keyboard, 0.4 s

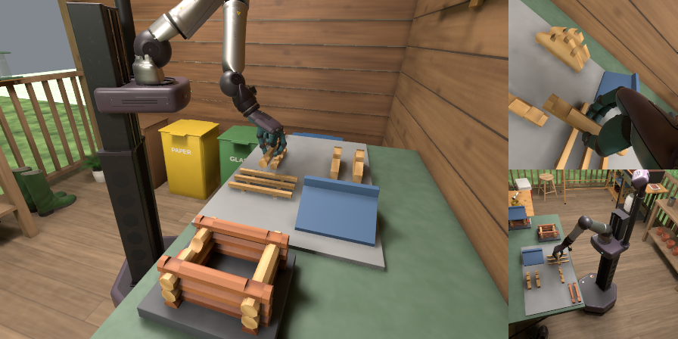R 58 326 783, 4 100 -1, 95 -4 -31, 21, tips 15 29 124, 24 65 125, 6 65 125, -10 42 56, -22 41 51. Base. Camera 438, 1 45 89, 100 -2 0

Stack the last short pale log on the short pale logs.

> d7 r16 s97 x15 ring 0 1 -1
